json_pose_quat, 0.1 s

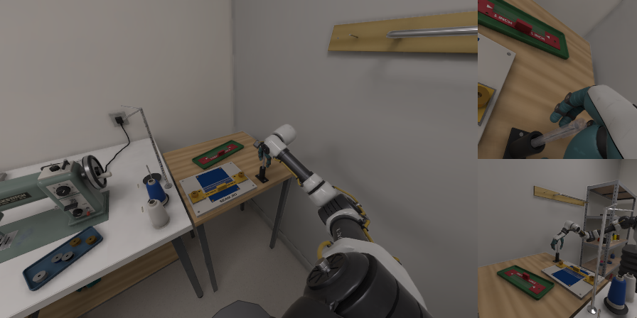R 493 -555 98, 1 -4 -100, 94 -34 3, 45, tips 15 17 124, 23 77 125, 6 77 125, -10 40 66, -22 39 60. Base. Head -38 35. Camera 62 -60 566, 65 -50 -58, -61 -79 0
{"arm": {"position": [0.493, -0.555, 0.098], "rotation": [0.020, 0.818, 0.574, -0.006], "gripper": 0.045, "thumb": [0.015, 0.017, 0.124], "index": [0.023, 0.077, 0.125], "middle": [0.006, 0.077, 0.125], "ring": [-0.010, 0.040, 0.066], "little": [-0.022, 0.039, 0.060]}, "base": [0.000, 0.000, 0.000], "head": [-0.657, 0.609]}

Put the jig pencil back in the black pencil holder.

{"arm": {"position": [0.487, -0.573, 0.117], "rotation": [0.008, 0.819, 0.574, 0.000], "gripper": 0.046, "index": [0.024, 0.077, 0.126], "middle": [0.006, 0.078, 0.125], "little": [-0.021, 0.039, 0.060]}}
